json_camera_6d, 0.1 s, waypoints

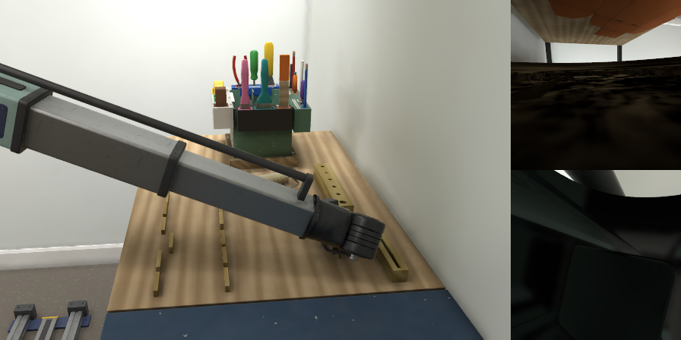R 112 96 1113, -34 -10 93, -93 15 -33, 25. Base. Camera 560, 0 -91 -41
{"arm": {"position": [0.112, 0.096, 1.113], "rotation": [0.111, 0.983, 0.143, -0.932, 0.153, -0.328], "gripper": 0.025}, "base": [0.000, 0.000, 0.000]}

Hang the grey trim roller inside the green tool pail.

{"arm": {"position": [0.113, 0.095, 1.112], "rotation": [0.113, 0.983, 0.147, -0.934, 0.155, -0.322], "gripper": 0.000}, "base": [0.000, 0.000, 0.000]}
